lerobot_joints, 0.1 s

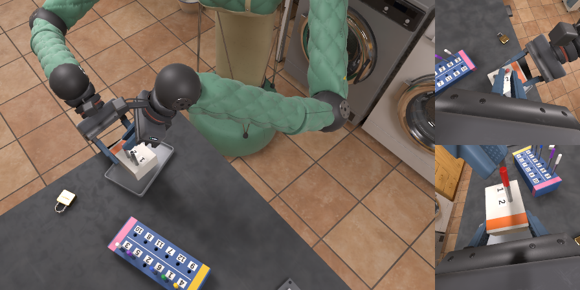R joints 47 44 -41 109 -103 65 -15, 814 -149 115, 37 67 -65, 88 -48 0, 70. L joints 60 14 -44 98 -117 88 -5, 836 -113 206, 24 -57 -78, -92 -40 1, 14. Torso joints 634. Camera 1178 176 869, -49 -12 -86, -23 97 0
{"right_j1.pos": 46.8, "right_j2.pos": 44.2, "right_j3.pos": -40.7, "right_j4.pos": 109.5, "right_j5.pos": -102.9, "right_j6.pos": 64.6, "right_j7.pos": -14.8, "right_grip.pos": 64, "left_j1.pos": 60.0, "left_j2.pos": 14.2, "left_j3.pos": -43.6, "left_j4.pos": 97.5, "left_j5.pos": -117.0, "left_j6.pos": 88.3, "left_j7.pos": -5.0, "left_grip.pos": 13, "t1.pos": 634.0}

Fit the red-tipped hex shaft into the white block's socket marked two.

{"right_j1.pos": 46.4, "right_j2.pos": 44.4, "right_j3.pos": -40.5, "right_j4.pos": 109.5, "right_j5.pos": -102.0, "right_j6.pos": 64.2, "right_j7.pos": -16.4, "right_grip.pos": 54, "left_j1.pos": 61.6, "left_j2.pos": 15.9, "left_j3.pos": -42.0, "left_j4.pos": 99.7, "left_j5.pos": -114.3, "left_j6.pos": 90.8, "left_j7.pos": -3.9, "left_grip.pos": 13, "t1.pos": 634.1}
